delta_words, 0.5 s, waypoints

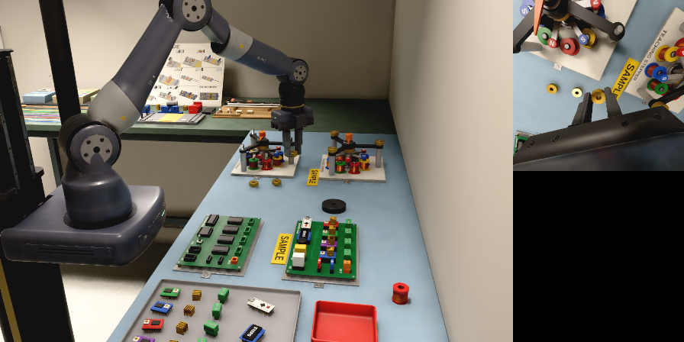R 88 454 1292, 1 100 0, 87 -1 50, 24. Base. Camera 540, -1 37 93, 100 3 0

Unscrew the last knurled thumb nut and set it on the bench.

R left 2 down 48 near 59 cw 59 close 24 B500500500
